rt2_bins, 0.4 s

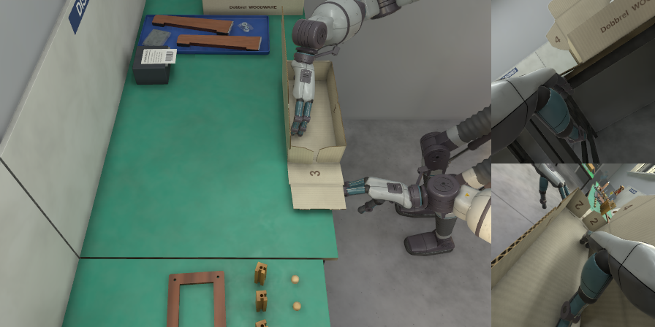R 693 2 796, 21 0 -98, 5 100 1, 119, tips 21 -45 129, 30 160 130, 6 160 131. L 541 300 721, 61 -4 -79, -79 5 -61, 94, tips 21 -1 153, 29 -115 155, 6 -115 154. Base. Camera 850 945 1790, 0 -59 -80, -100 0 0

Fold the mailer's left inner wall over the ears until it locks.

0 128 128 128 128 128 128 0 128 128 128 128 127 129 128 128 128 136 121 179 119 125 137 54 128 128 128 128 128 128 128 128 128 128 128 128
